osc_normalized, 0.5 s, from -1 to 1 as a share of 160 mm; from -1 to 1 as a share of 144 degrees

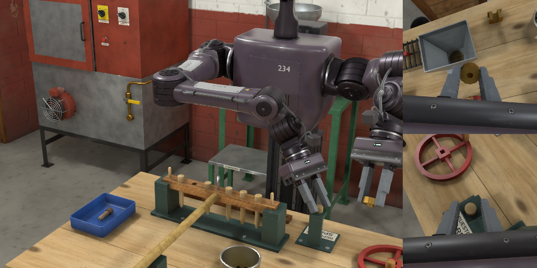R 418 249 966, 29 59 -76, 90 -45 0, 32. L 568 393 1096, 57 1 -82, -30 -93 -22, 27. Base. Camera 1561 558 1631, -81 -45 -38, -49 87 0

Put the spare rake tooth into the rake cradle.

[0.005, -0.001, 0.002, 0.000, 0.000, 0.003, 0.94, 0.000, 0.000, 0.000, 0.000, 0.000, 0.000, 1.00, 0.000, 0.000, 0.000]
